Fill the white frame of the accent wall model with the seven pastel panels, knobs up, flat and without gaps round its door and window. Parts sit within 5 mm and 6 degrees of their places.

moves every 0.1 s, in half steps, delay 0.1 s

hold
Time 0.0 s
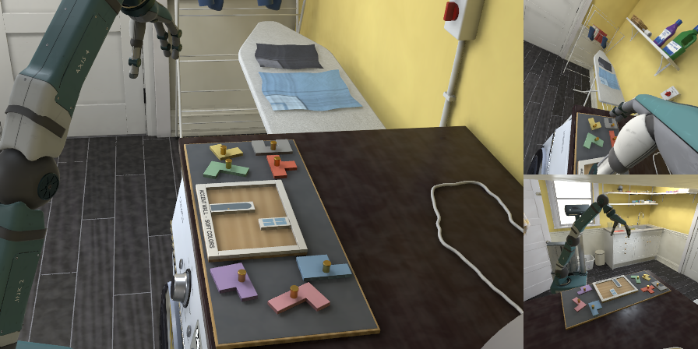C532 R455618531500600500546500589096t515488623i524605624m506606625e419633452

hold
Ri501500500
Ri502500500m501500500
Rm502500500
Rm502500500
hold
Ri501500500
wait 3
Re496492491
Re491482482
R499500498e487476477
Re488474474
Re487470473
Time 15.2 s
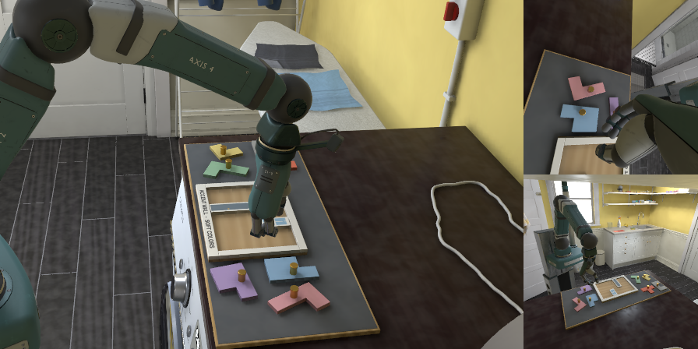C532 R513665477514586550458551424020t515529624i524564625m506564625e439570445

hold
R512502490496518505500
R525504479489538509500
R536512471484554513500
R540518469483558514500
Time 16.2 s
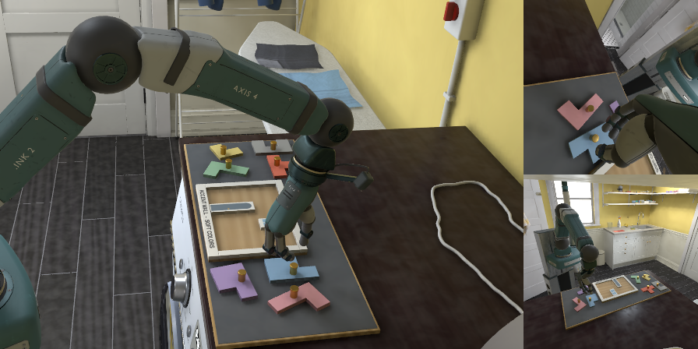C532 R523674469522594528422534447020t515529624i524564625m506564625e453581447

R498522501
R498510501
hold
R500500500
hold
R500502500
R500506500
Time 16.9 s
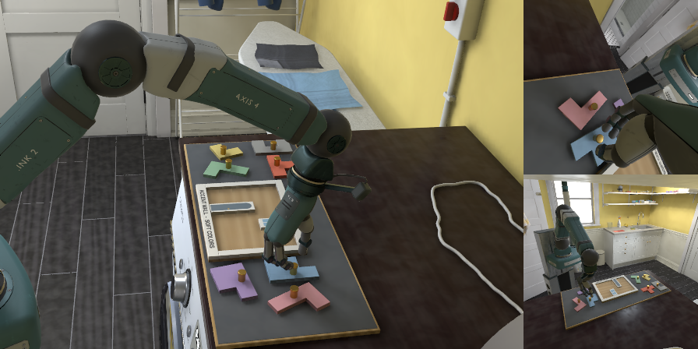C532 R523678469522594528422534447020t515529624i524564625m506564625e455582447

R497512499
R497520499
R500524500t500505500i500496500m500496500
R500522500
R500516500i500496500m500496500
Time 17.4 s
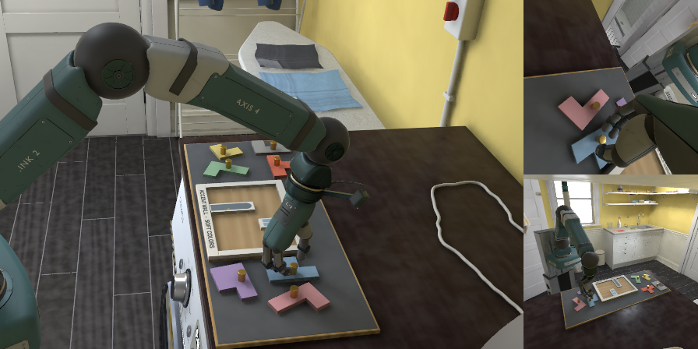C532 R523682469522594528422534447018t515530624i524564625m506563625e456583448

R500508500t500499500i500496500m500496500
Ri500496500m500496500
Ri500501500m500496500
Rm500496500
Rm500496500
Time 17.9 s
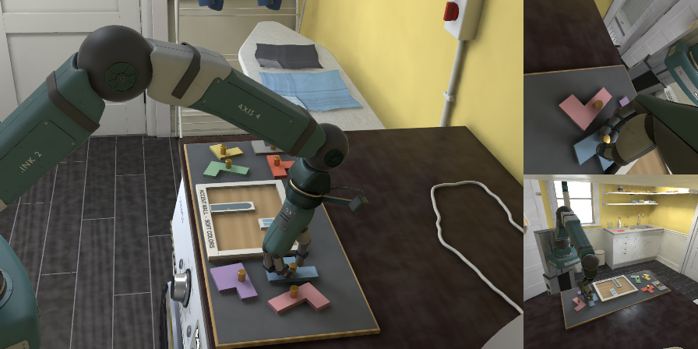C532 R523684469522594528422534447011t515531624i524558625m506557625e457584448

Rm500498500
Rt500504499i500499500
Rt500506499m500500499
Ri500498500m500499499
hold
Rt500505499m500498499
Ri499498499
R500492500t500506498i499497499m500496499
R500482500502498499500m500497499
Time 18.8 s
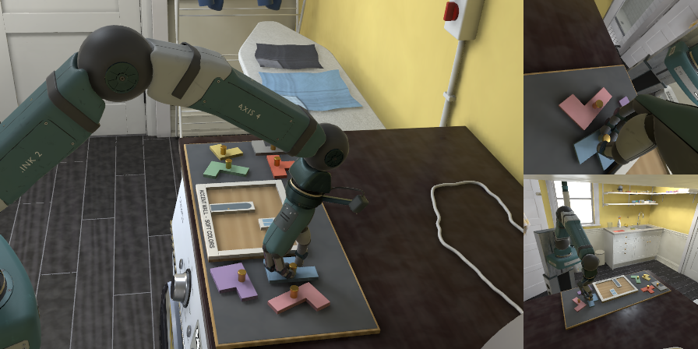C532 R523684469522594528422534447008t515534624i524559625m506555625e457584448

R499468503505488497500t500505499
R496462505509478496500
R496466508511466495500
R496476512514456493500
R498486516518444491500
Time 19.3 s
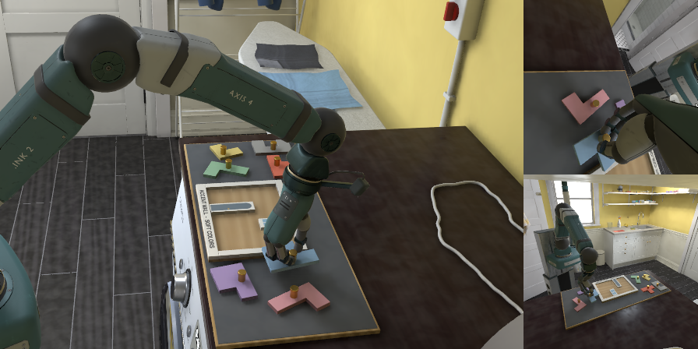C532 R522677471519591536432539438007t515534624i523558625m506554625e452580446

R495496518518436491500
R494500520518426488500
R495502522518418483500
R496500527517410482500
R494500530514404481500
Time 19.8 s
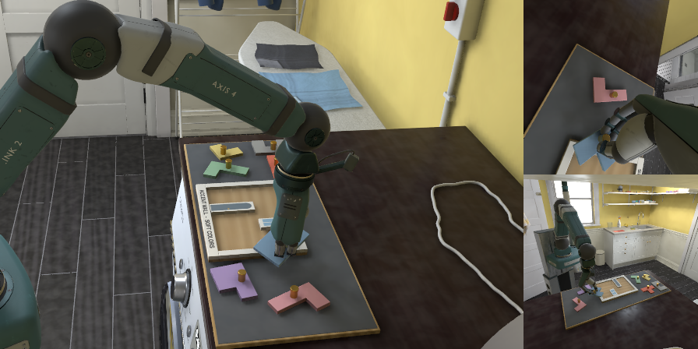C532 R520675476499582557484556419007t515534624i523558625m506554625e447575445

R493500533510400479500t500506498i500496499
R494500535506396477500t500505498i500497499
R493498536502394474500t500506498i499496499
R491496537499396472500m500496499
R489498538496400472500
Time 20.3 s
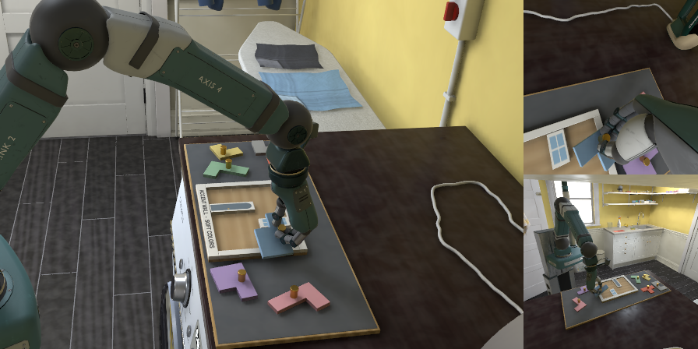C532 R517675485464582544564556448007t515535624i524558625m506554625e443573446

R489498538491402472500
R490498535490408473500t501506498
R488498532490416473500
R487500530489426476500
R486506526488436479500t500505499m500498499
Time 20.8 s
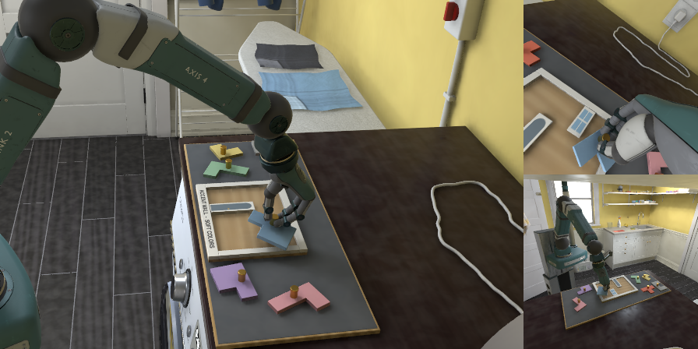C532 R515675493465593504592534517006t516535624i524558625m507553625e439571448

R490510521491448482500t500504500
R492514517492458484500
R493514512495472489500t500505499i500497499
R496512505498486494500
R499508503
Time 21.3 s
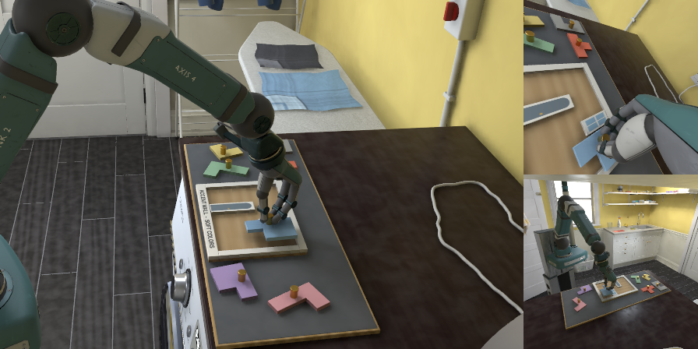C532 R513678497484597483580523556007t516534625i524558625m507553625e437571450

hold
R498500501500500500500
hold
hold
R502502499501504502500
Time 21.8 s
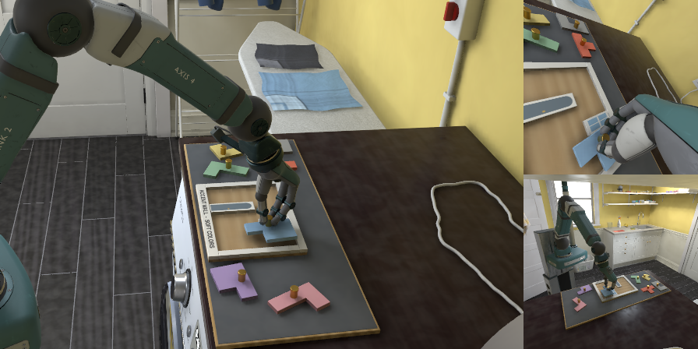C532 R513679497484597483579523556006t516534625i524558625m507553625e437571451

R503504498501508504500
R504506495501508504500
R504508495501508504500
R502508496
R502506499
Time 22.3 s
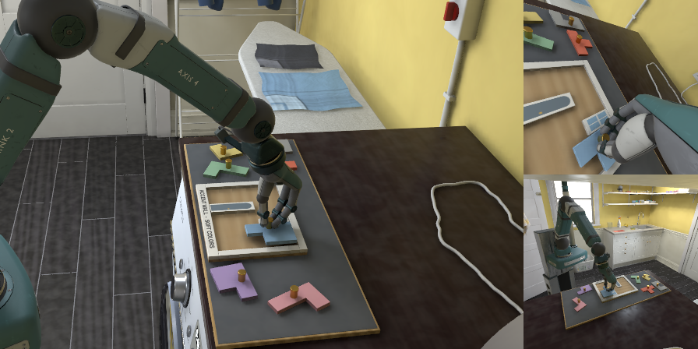C532 R513680497481597484582525552006t516534625i524558625m507553625e439572451

R503506501500502500500
R503506501
R503506501
R500504500
R500504500
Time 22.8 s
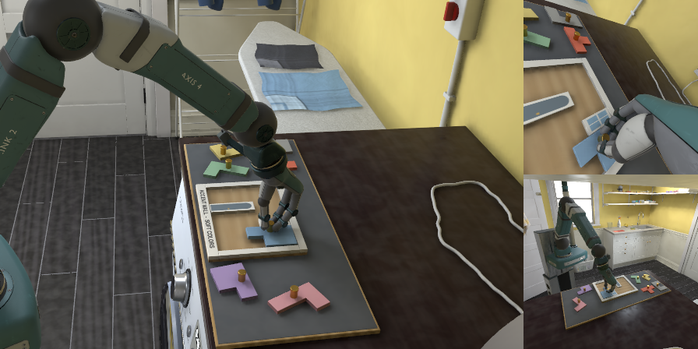C532 R514682497480597485582525551006t516534625i524558625m507553625e440572451

R500504500t500504499m500499499
Rt500501500i500499500
R500500500t500499500i500501500m500501500
Rt500497500i500503500m500503500
Rt500495500i500505500m500505500
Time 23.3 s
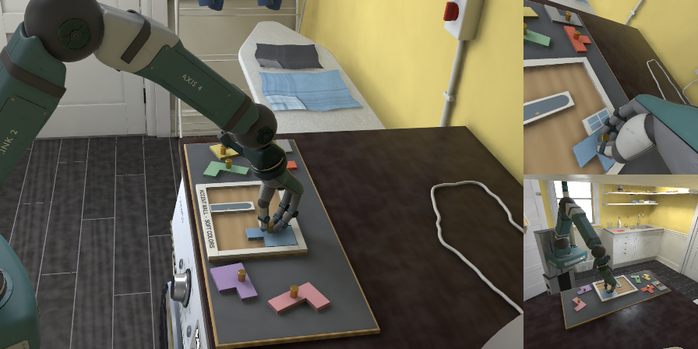C532 R514682497480597485582525551009t516533625i524559625m507554625e440573452

Rt500494500i500507500m500512500
Rt500498500i500503500m500509500
Rm500505500
hold
R500494500
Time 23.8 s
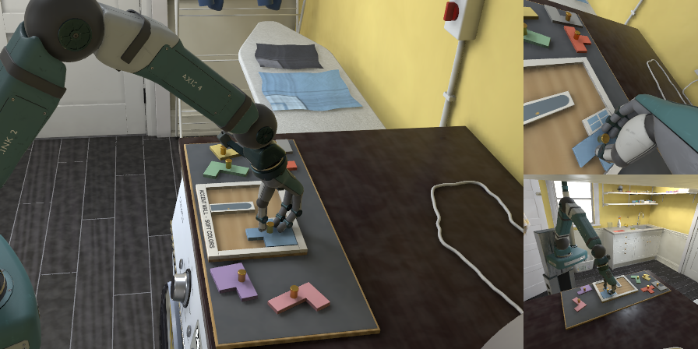C532 R514682497480597485582525551021t515529625i524564625m507565625e440573452

R500486500
R497480507500500500500
R494480516
R485484536501498502500
R479492559502498503500
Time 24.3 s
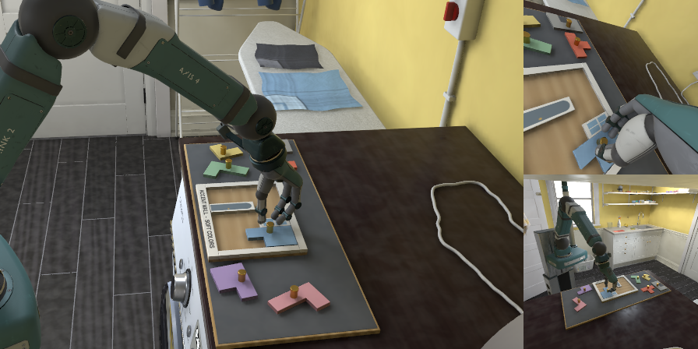C532 R513679499479597485582525551021t515529625i524564625m507565625e439572451

R470498582502496506500
R462500599503496508500
R457500612503498508500
R455500621503498508500
R455500621503498508500
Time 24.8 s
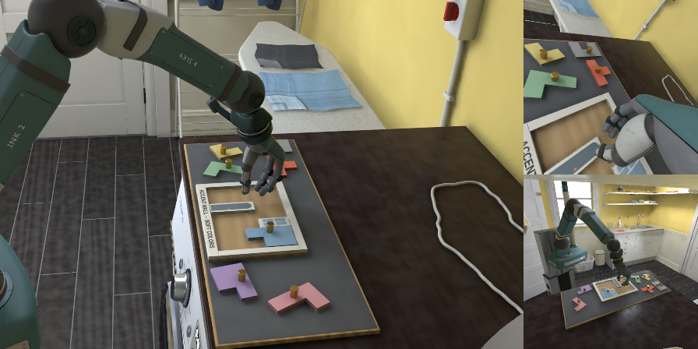C532 R504678523474596487579529554021t515529625i524564625m507565625e438575460

R454502619503500508500
R458502607503500508500
R463500594502500506500
R471500572
R478500550502502503500
